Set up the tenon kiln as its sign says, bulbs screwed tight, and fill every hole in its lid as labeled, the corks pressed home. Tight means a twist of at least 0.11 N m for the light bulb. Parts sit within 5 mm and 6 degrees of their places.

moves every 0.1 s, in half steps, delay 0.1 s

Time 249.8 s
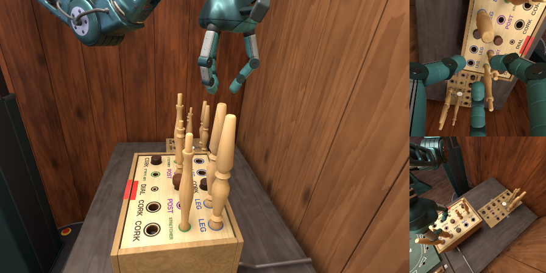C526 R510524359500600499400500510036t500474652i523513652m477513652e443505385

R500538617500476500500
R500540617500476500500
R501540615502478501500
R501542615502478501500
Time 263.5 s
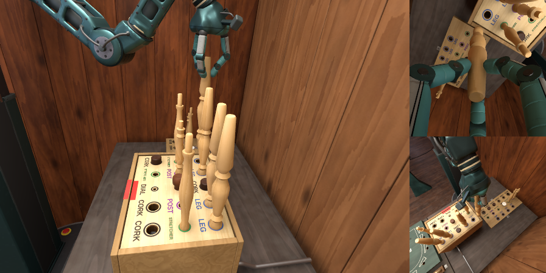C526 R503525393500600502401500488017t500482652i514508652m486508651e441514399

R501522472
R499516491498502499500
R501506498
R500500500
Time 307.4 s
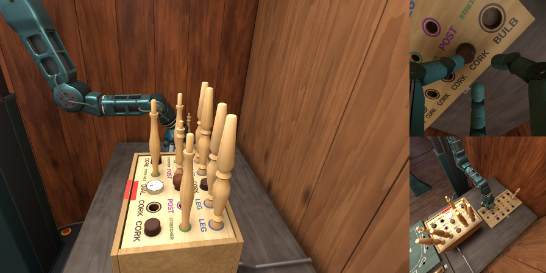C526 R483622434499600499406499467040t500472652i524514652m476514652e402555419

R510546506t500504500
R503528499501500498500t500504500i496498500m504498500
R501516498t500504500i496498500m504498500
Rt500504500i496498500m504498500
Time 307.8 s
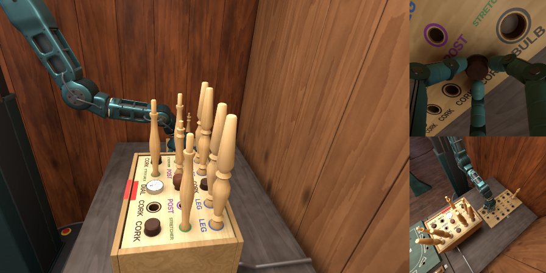C526 R484630435500600500406500467029t500477652i520511652m480511652e405553420

Rt500499500i496498500m504498500
Rt500506498i492496497m508496497
Rt500520490i476486485m524486485
R500498500t500532481i464479470m536479470
R500484500t500534478i460477464m539477465
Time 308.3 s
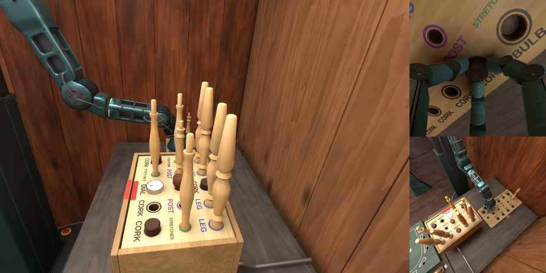C526 R484630435500600500406500467023t500480651i517510652m483510652e405554420

R499468497i461477465
R493452491
R486442481500498500500t500532479
R471430464501496498500
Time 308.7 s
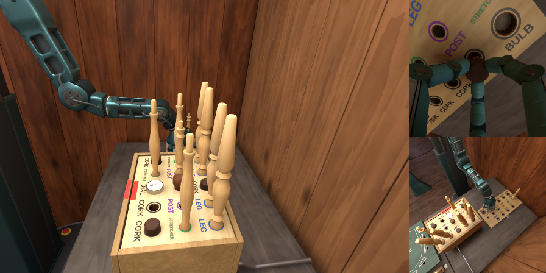C526 R483620433500600500406500466023t500480651i517510651m483510651e401555419

R457424448501496498500
R448418438501496498500
R446414432499496497500
R444414432499494497500
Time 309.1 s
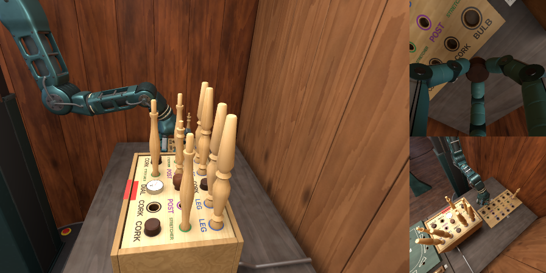C526 R472602421503600500407503463023t500480651i517510651m483510651e389558415

R444416432499494497500
R445418430499494497500
R446420426499494497500
R448424420498496495500
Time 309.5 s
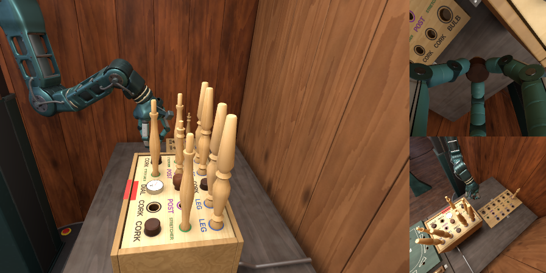C526 R460584405507600500409506459023t500480651i517510651m483510651e384559413

R449434414498496495500
R453454403498494495500
R462470392499492493500
R480484386500488496500
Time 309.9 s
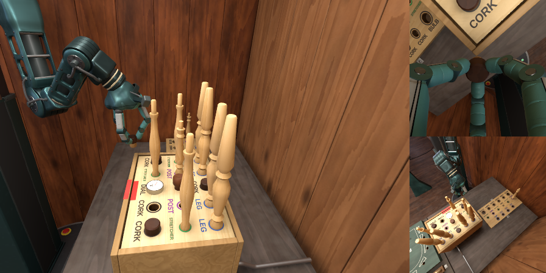C526 R450573385513599500411511455023t500480651i517510651m483510651e385558408

R497496380497484501500
R517504379498480504500
R533508384498476506500
R550508395498474506500
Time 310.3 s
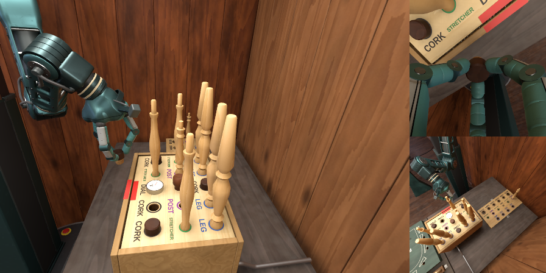C526 R453574359511599501419510442023t500480651i517510651m483510651e395553391

R564506412497472507500
R578504430495466507500
R587506445494460508500
R583508456496458509500
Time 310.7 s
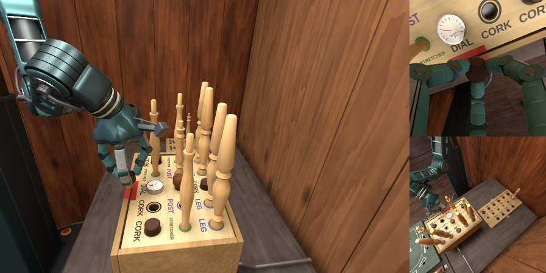C526 R468575343505600501436504424023t500480651i517510651m483510651e412539375

R567508467496458509500
R543514481498468506500
R523520490499480502500
R508516497497490501500
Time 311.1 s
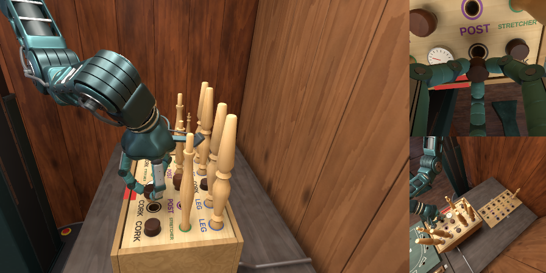C526 R479578337500600501456501410023t500480651i517510651m483510651e424525367

R502506501
hold
hold
R502508501
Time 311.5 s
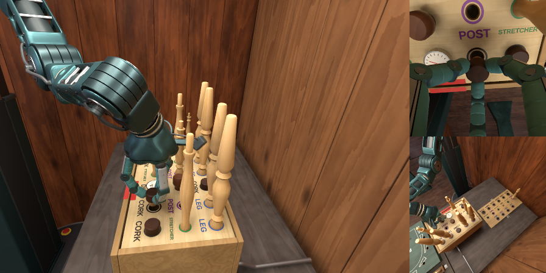C526 R479579338499600500457499410023t500480651i517510651m483510651e424524367

R502516501
R502518501
R500518500
R500518500
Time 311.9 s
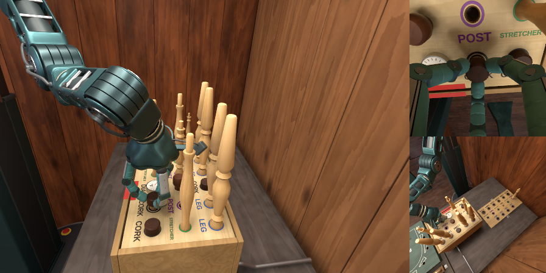C526 R480583338500600500457499410023t500480651i517510651m483510651e425524367

R500522500
R500522500
R500522500t500531480i461478465
R500526500
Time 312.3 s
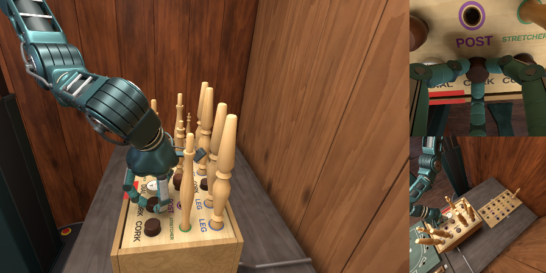C526 R480586338500600499457500410022t500480651i517510651m483510651e425524367

R500532500
R500534500
R500536500
hold
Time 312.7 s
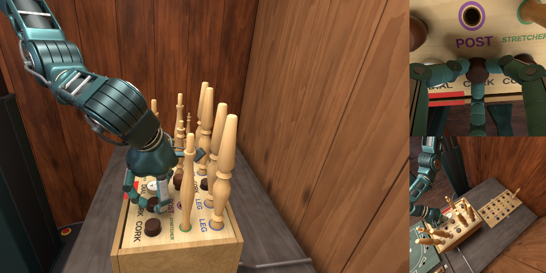C526 R480586338501600499457500410022t500480650i516509651m483510650e425523367

hold
R500524500t500532480i462478467m538478467
R500514500
R500504500
R500498500
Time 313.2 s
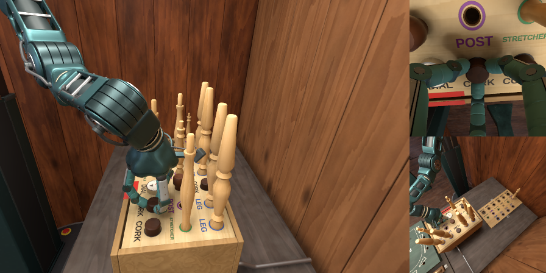C526 R480586338500600499457499410022t500480650i516510651m483510651e425524367

R500498500
hold
R500498500
hold
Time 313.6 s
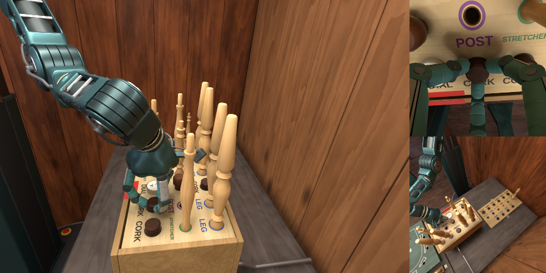C526 R480586338500600500457500410022t500480650i517510651m483510651e425524367

hold
R500496500
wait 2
R500498500t500517492i478487487m522487487
R500500500t500499500i499500500m501500500
Ri501500500m499500500
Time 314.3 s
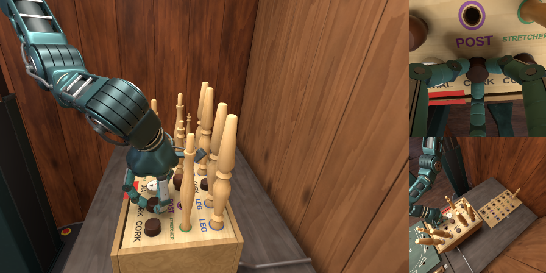C526 R480586338500600500457499410025t500479651i517510652m482510651e425524367

R500496500t500499500i501500500
R500482500t500499499i501500499m499500499
R497468501501502498500t500498499i501501499m499501499
R489460506502510496500t500497500i502501500m498501500
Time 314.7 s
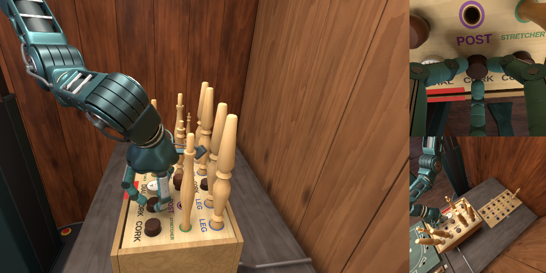C526 R480582337500600500457500410028t500477650i519511651m481511651e424525368

R473460513501518492500t500499502i500500501m500500501
R455466520503528486500
R441472528505534483500t500502501m502499501
R430470538506536481500t500501500m501500500
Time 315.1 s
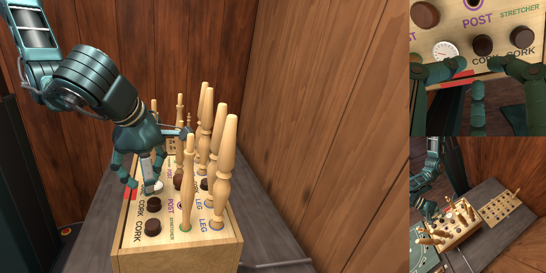C526 R471574341510600500440506420029t500476652i519511652m480511652e413538373

R419466549508536480500t500506498i492495497m507496497
R427466567508530481500t500502500i499500500m501500500
R449466583503520488500t500505498i494496497m506496497
R475468598500510494500t500511495i487493493m514492493
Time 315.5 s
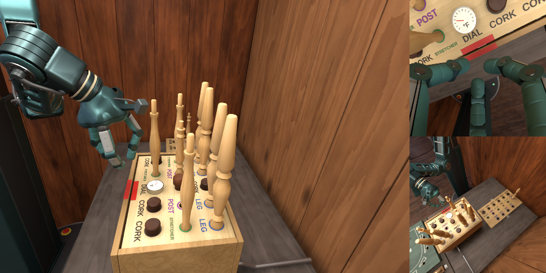C526 R457566355523597500426518435021t500480651i515509651m484509651e397551386

R498468611t500499501i503502502m498501502
R512478617498500504500i507504504m493504504
R521492619499496508500
R524506616501496509500
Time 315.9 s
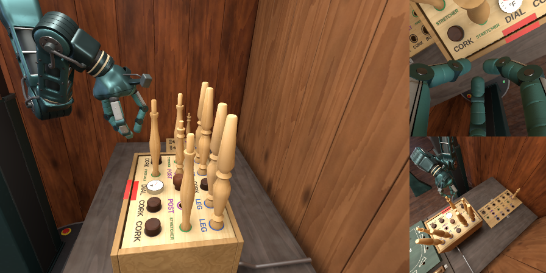C526 R458561380522598498426515435023t500480652i517510652m483510652e396555398

R528516617501496509500
R529520618501496509500
R530522616501494509500
R530524616501494509500
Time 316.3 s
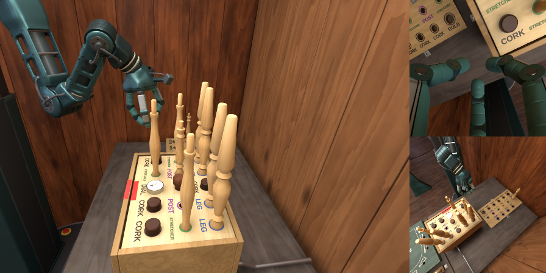C526 R464565405514599499427510433025t500479652i518510653m482511652e398556408

R532522617501496507500
R532522617502496505500
R530522616502496505500
R530522616502496505500
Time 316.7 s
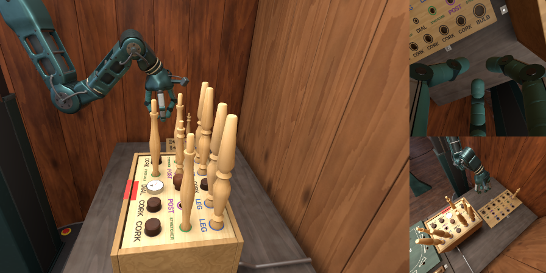C526 R471571431509600499428506430025t500479652i518510653m482511652e401555416

R530522616500496504500
R530522616500494504500
R530522616501494503500
R531522614503496503500
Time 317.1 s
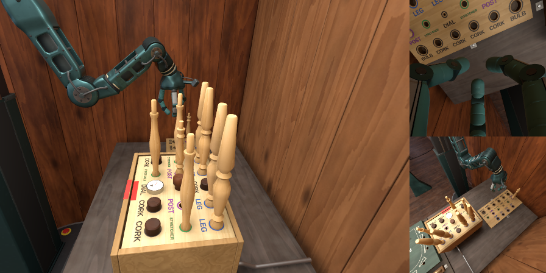C526 R477575456505600499431502428025t500479652i518510653m482511652e408551426

R531522614503496503500
R533522615501496503500
R532522617501496503500
R530524612501496503500
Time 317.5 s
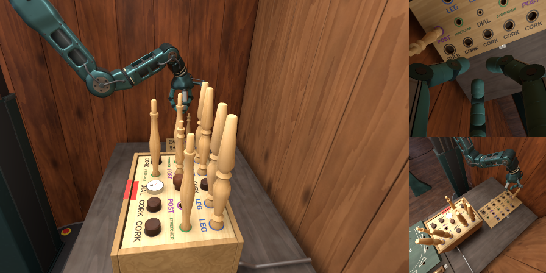C526 R484581482501600499433500426025t500479652i518510653m482511652e417544439

R528526605502496501500
R525528588504496502500
R519534564i499500500
R511538537t500505500i495497500m504498500
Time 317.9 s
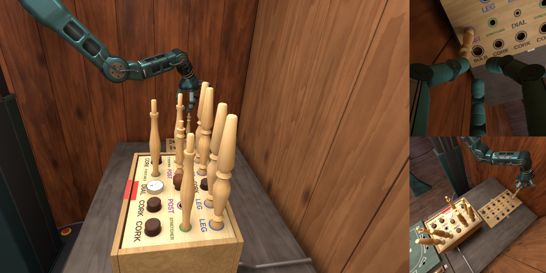C526 R488587501500600499435499424025t500479652i518510653m482511652e424535450

R505542513
R504534500t500505500i495497500m505497500
R502520496500500500500t500505500i495497500m505497500
R501508498t500505500i495497500m505497500
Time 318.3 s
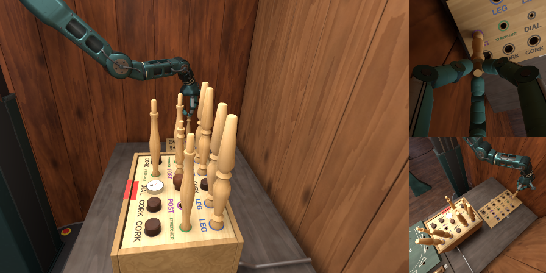C526 R489594503500600500435500424013t500485652i512507653m487508653e424533451

Rt500505500i495497500m505497500
Rt500503500m503498500
Rt500507496i490494494m510494494
Rt500514492i481489487m518489487
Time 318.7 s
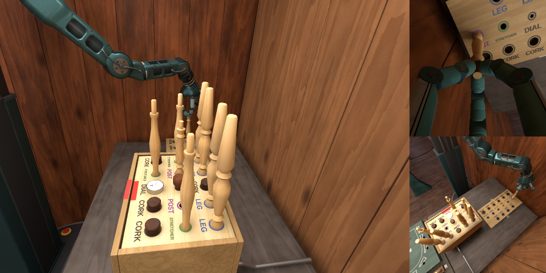C526 R489594503500600500435500424007t500488653i510505654m489506653e424533451

R501492498t500519488i476486481m524486481
R501474498t500518489m523487483
R502458496i478487483
R502450490500502500500
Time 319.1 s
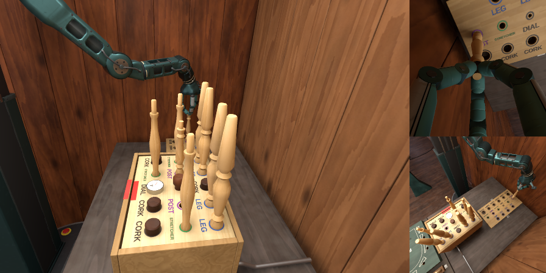C526 R489590503500600500435500424005t500489652i508505652m490506652e424534451

R508446471500506500500
R516448444500510500500
R523450418500514500500
R528450399499518502500
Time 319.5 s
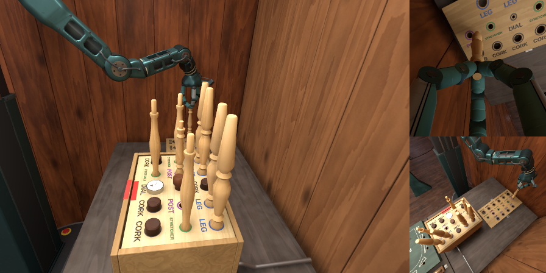C526 R492578492500600500430501429005t500489652i508505652m490506652e425536445

R530450391499520502500
R530448389500522500500
R530450389500522500500
R531450387497520501500
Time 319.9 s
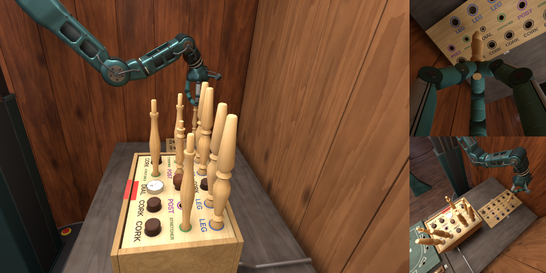C526 R499567468500600501419501441005t500489652i508505652m490506652e428537435

R530450389497520501500
R532450390500520500500
R532450390500520500500
R530450389497522501500
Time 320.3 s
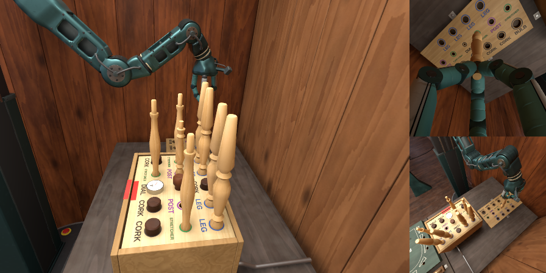C526 R506556443500600501411500454005t500489652i508505652m490506652e435534425

R530450389498522499500
R530450389498520499500
R530450389500520500500
R530450389500520500500
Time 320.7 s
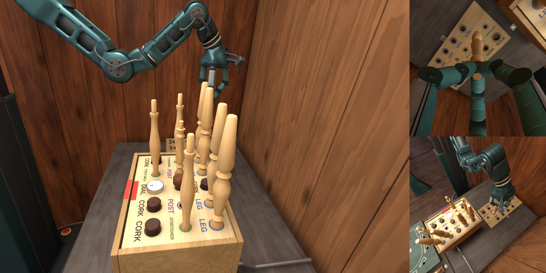C526 R512545419500600500405500469005t500489652i508505652m490506652e442527414

R527452388498522499500
R523452386498522499500
R518454387499524497500
R513456384499524497500
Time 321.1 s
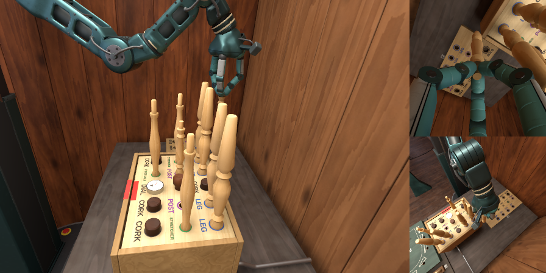C526 R517535394501600500401501485005t500489652i508505652m490506652e447517401

R505458381499526497500
R498460383499526497500
R484468392499524497500
R465478406501522498500
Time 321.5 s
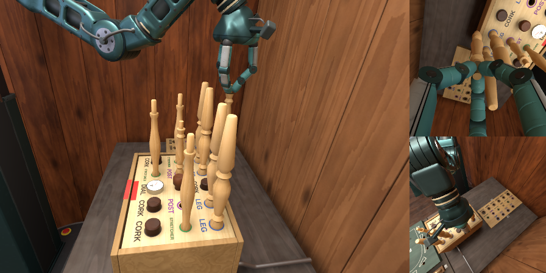C526 R517527369502600500400502504005t500489652i508505652m490506652e448509388

R439492417500522500500
R417506423499522502500
R413518428499520502500
R423528430499520502500
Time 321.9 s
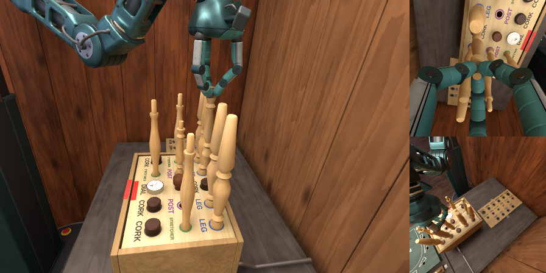C526 R501527352502600499402502520005t500489652i508505652m490506652e440515379

R448540438501520503500
R477552450500518504500
R498550469500512504500
R507542488499508502500
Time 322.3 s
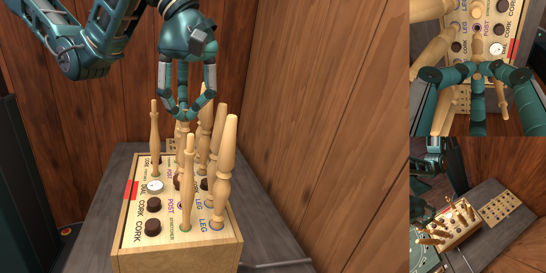C526 R494537340500600500405500533005t500489652i508505652m490506652e434520375

R507526499500506500500
hold
hold
Rm522486483
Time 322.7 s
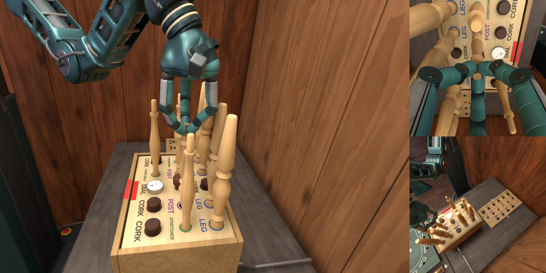C526 R495541340500600500406500535005t500489652i508505652m490506652e434521376

R500500500m522486483
R500504500m522486484
R500512500m522486484
R499518502m522486484
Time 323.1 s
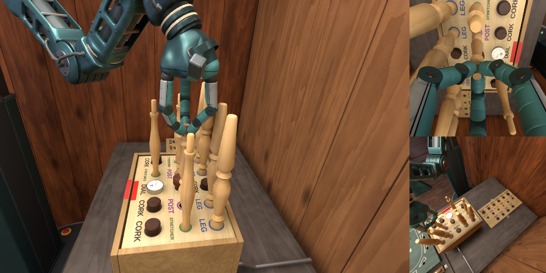C526 R495542340500600500406500535005t500489652i508505652m490506652e433522376

R497520501m522486483
R500522500m522486483
R500528500m522486484
R500532500m522486484
